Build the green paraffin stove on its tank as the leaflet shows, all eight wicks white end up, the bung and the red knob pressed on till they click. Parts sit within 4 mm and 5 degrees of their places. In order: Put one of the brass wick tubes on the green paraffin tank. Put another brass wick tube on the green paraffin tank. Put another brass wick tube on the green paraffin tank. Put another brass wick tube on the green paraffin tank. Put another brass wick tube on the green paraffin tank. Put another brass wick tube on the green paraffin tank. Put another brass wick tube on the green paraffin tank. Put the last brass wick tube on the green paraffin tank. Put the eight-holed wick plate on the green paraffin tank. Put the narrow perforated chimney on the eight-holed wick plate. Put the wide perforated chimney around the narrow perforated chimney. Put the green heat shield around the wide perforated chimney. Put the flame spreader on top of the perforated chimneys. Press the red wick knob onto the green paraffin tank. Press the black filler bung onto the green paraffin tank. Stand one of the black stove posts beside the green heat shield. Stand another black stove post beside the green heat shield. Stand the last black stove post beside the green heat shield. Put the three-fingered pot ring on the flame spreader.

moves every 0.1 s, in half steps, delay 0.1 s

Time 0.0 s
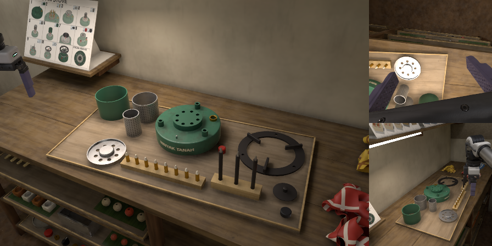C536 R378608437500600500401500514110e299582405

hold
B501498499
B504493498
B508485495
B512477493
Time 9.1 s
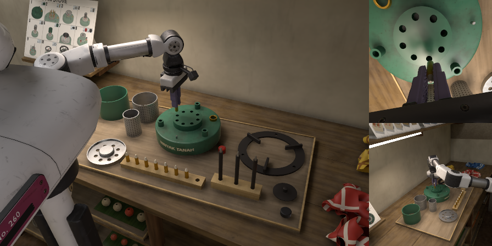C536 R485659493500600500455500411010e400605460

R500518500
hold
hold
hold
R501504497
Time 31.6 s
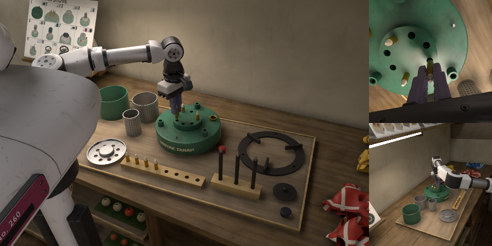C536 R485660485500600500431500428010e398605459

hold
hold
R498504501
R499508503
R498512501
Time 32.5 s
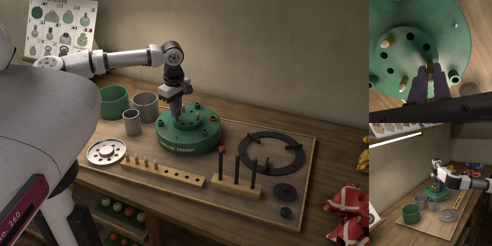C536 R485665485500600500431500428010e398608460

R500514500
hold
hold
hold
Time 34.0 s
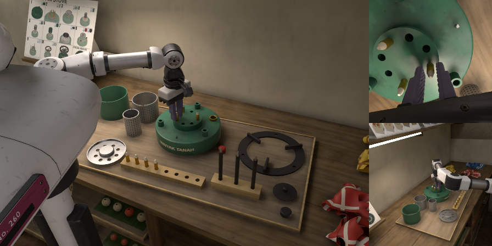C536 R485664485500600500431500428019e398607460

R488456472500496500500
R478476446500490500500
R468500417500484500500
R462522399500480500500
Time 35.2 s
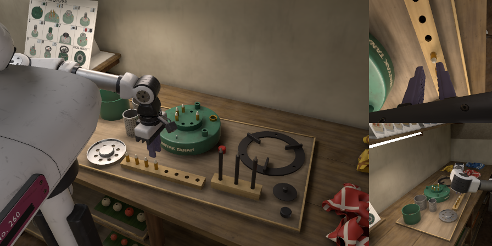C536 R468672442500600501455500411019e378601452

R500552500
R500534500
R500516500
R500506500
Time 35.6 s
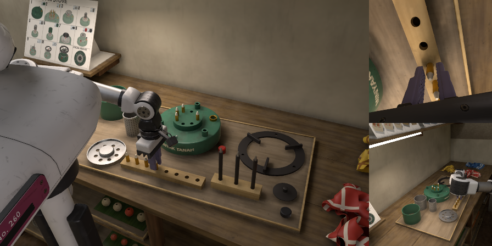C536 R467683441500600500456500410019e380606454

hold
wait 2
R500500500500500500481
hold
hold
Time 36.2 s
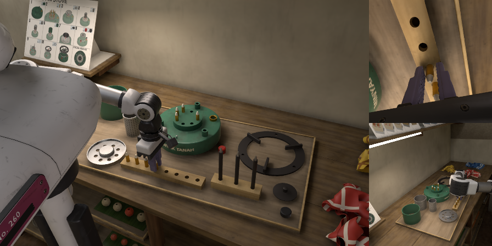C536 R467684441500600500456500410019e380606454

hold
hold
hold
R500494500
R500488500
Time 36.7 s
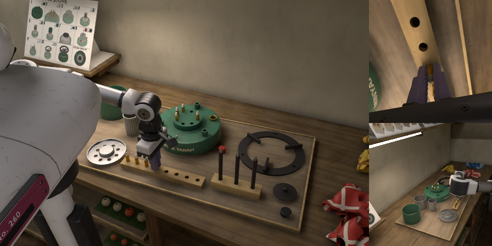C536 R467683441500600500456500410010e380606454

R500476500
R500460500
R505446509500498500500
R518440524500492500500
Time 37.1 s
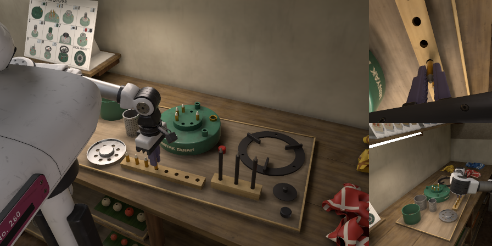C536 R468676442500600500456500410010e379602452

R532442544500486500500
R546448559500482500500
R554456570500478500500
R559462574502476499500e555512524
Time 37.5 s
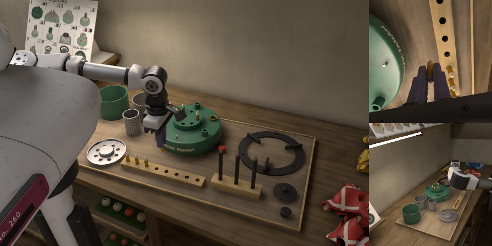C536 R476664453500600499468499405010e386598454

R560468576503476501500e558528529
R560472576501476502500e562518524
R559472574501478502500
R556474574502478499500
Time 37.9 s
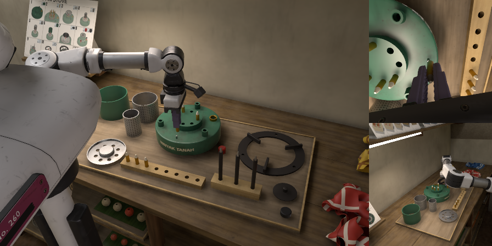C536 R489658468500600499484499401010e399601459

R549484564502482499500
R539500551502488499500
R525516532503494501500
R511530515
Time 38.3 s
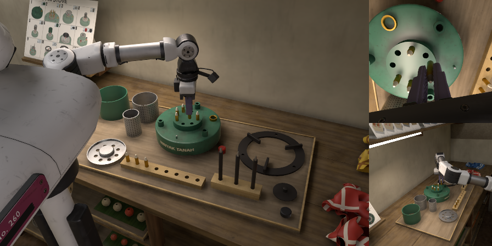C536 R497657479500600499494499400010e409602460

R502530503
R500518500
hold
R500502500
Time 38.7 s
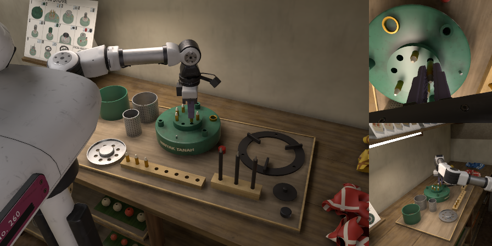C536 R498661479500600500494500400010e409604461

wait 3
R500510500
R500522500
R500530500
R499530498
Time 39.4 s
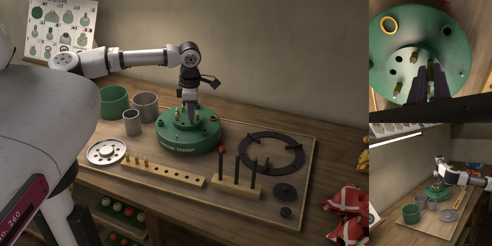C536 R498664480500600500494500400010e409605461

R499524498
R500516500
hold
hold
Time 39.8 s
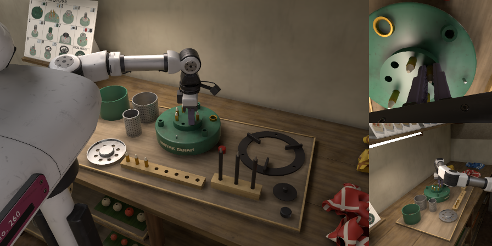C536 R498668479500600500494500400010e409607462

R500502500500500500510
R500502500500500500509
hold
hold
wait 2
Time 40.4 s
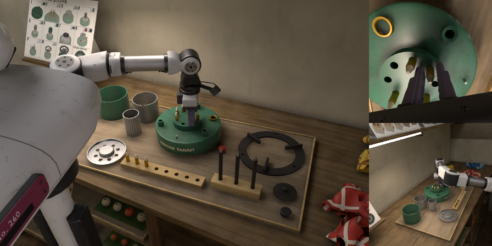C536 R498668479500600500494500400019e409607462

R500496500
R500488500
R500474500
R500458500
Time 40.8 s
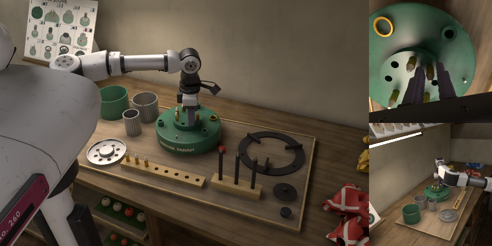C536 R498666479500600500494500400019e409606461

R497446499
R487448489500504500500
R473462477500508500500
R452484456499514498500
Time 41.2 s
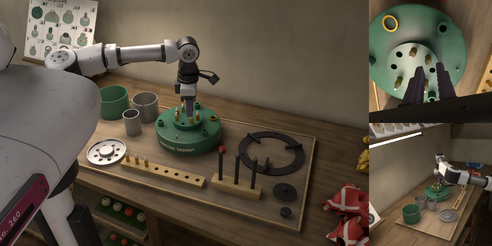C536 R496657478500600501492501400019e408602460

R435504443497518499500
R427520434498522501500
R426528432498524501500
R426530432500524500500
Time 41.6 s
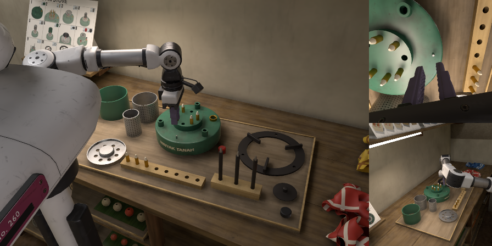C536 R481659464500600500476500403019e390601456

R426530432500522500500
R426532432498524501500
R430536434497522499500
R440540445497518499500
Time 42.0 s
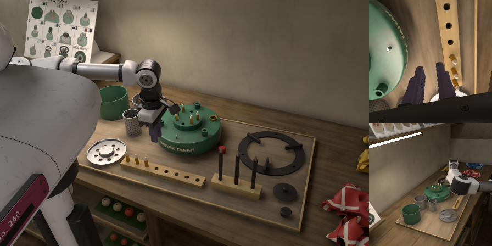C536 R465666451500600500461501408019e374604451

R454546457498512501500
R474556476498508501500
R491564492
R499558498500500500500
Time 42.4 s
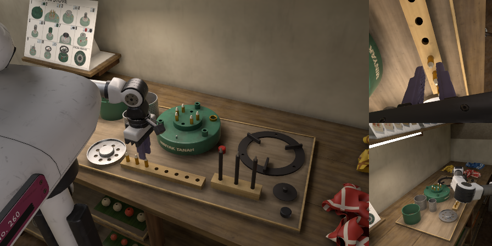C536 R459675445500600500455500411019e369608449

R502544499
R500524500
R500512500
hold
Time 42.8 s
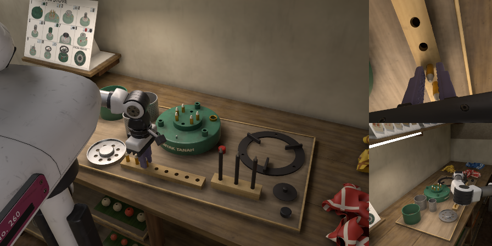C536 R459684445500600500456500410019e369613450

hold
hold
R500500500500500500481
hold
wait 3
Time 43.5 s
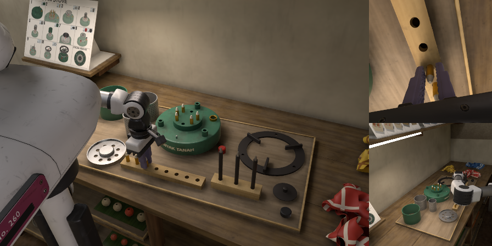C536 R459684445500600500456500410011e369613450

hold
R500496500
R500488500
R500474500
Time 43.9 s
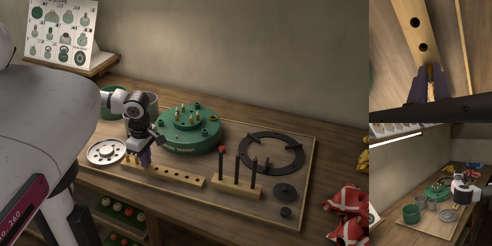C536 R459683445500600500456500410010e369612450

R500460500
R506442510500502500500
R518424524500504500500e514474501
R537422541500508500500
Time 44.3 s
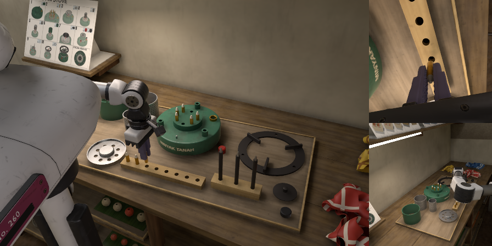C536 R460673446500600500455500411010e369609449

R554432557500512500500
R564446571499514503500
R571456579501514502500
R575464581502514499500
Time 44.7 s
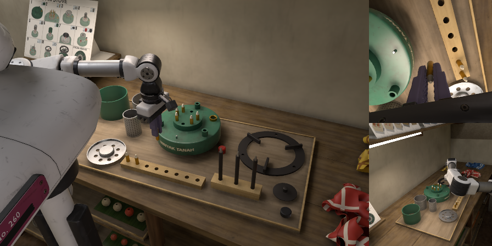C536 R473658460500600499446499416010e383604455

R576468583502514499500
R576470583500514500500
R576470583503514501500
R575478581503514501500
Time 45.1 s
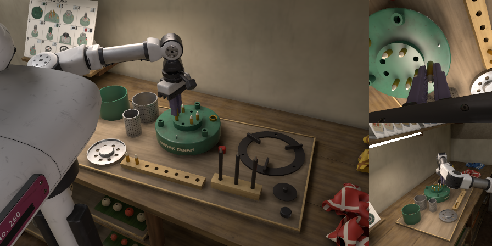C536 R489651477500600499438499422010e401603459

R575492581502514499500
R563514570502512499500
R542540549503508501500
R522552526
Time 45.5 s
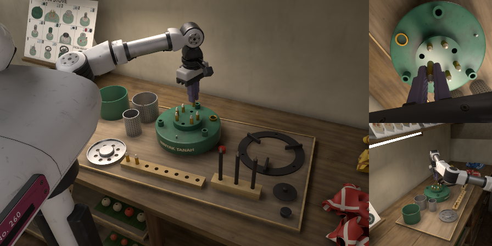C536 R502653491500600499432499427010e417606461

R509550511502502499500
R502534503
R500518500
R500508500
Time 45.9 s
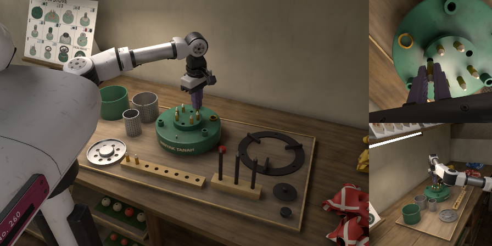C536 R503661492500600500431500428010e418610462

hold
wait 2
R500502500
R502506499
R502512499
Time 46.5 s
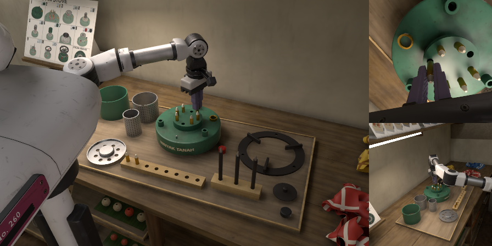C536 R503661492500600500431500428010e418610462

R500516500
R500524500
R500528500
R500524500
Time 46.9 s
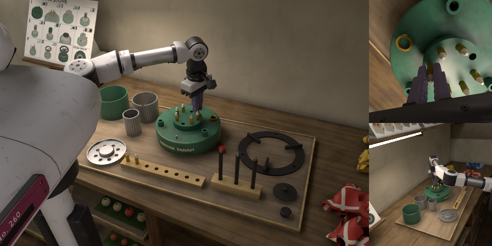C536 R503665492500600500431500428010e418612463

R500514500
R500506500
hold
hold
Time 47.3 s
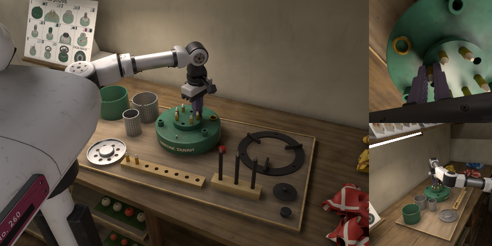C536 R504668492500600500431500428010e418613463

R500500500500500500510
R500500500500500500509
hold
hold
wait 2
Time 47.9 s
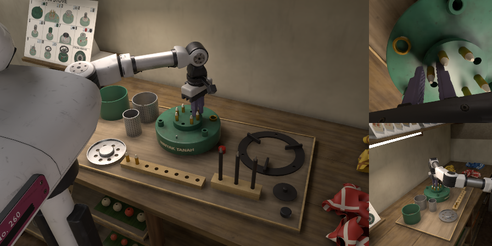C536 R504668492500600500431500428019e418613463

R500498500
R500488500
R500476500
R500458500
R496448498
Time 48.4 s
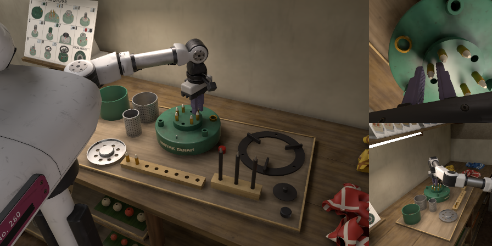C536 R503663492500600500431500428019e418611463

R482454485500498500500
R460468467500496500500
R437486451500492500500
R423496436500488500500
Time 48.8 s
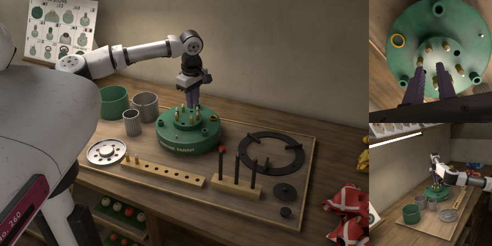C536 R496656486500600500433500426019e409606461

R417506428500486500500
R414508427498486501500
R414508427497486499500
R413508426497486499500
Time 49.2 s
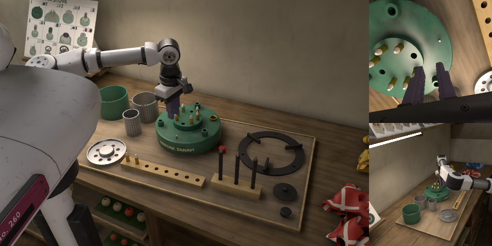C536 R478658472500600501441501419019e389605457

R413510426498486501500
R414512427498484501500
R418522430498484501500
R421534432498486501500
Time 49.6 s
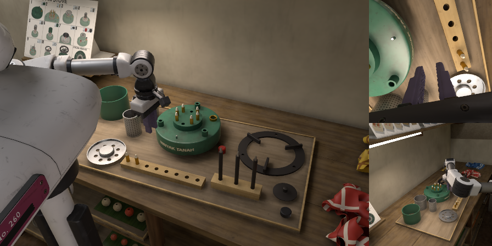C536 R461661457500600501450500413019e370604448

R437552447499490498500
R457568462499492498500
R479576480
R493572492
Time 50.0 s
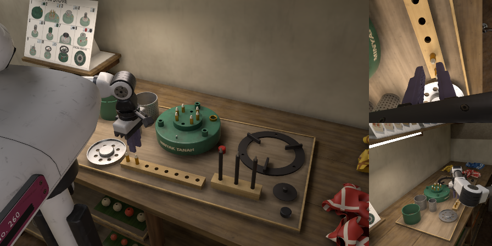C536 R451672449501600501455501411019e361608443

R499558498
R500542500
R500524500
R500512500
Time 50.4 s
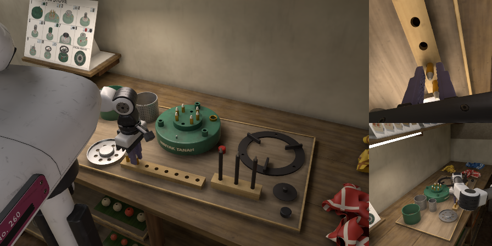C536 R451683449500600500455500411019e360613444

hold
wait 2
R500498500500500500481
hold
R500500500
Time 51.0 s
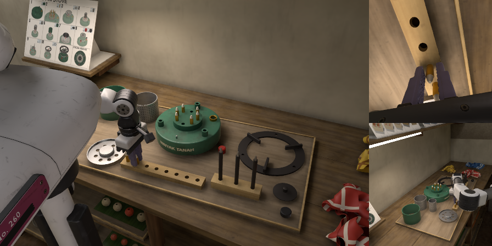C536 R451684448500600500455500411019e360614444

hold
hold
hold
R500496500
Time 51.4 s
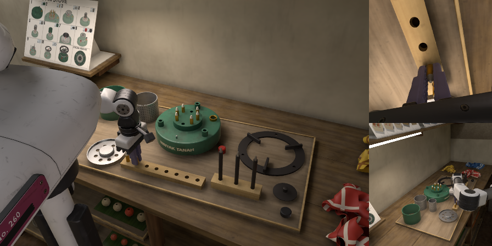C536 R451684448500600500455500411010e360614444

R500490500
R500476500e499498498
R500460500e500486496
R514450508e512480505
